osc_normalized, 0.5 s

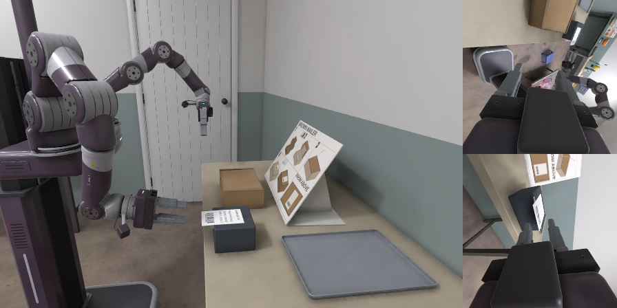R 394 -293 95, 98 -1 -17, 17 -1 98, 34. L 472 242 222, -1 -75 -67, 0 -67 75, 70. Base. Camera 447 -948 459, 12 95 -29, 99 -13 0

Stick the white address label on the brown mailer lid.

[0.308, -0.028, -0.095, -0.010, 0.012, 0.015, 0.27, 0.002, -0.001, -0.001, 0.000, 0.000, 0.000, -0.49, 0.000, 0.000, 0.000]
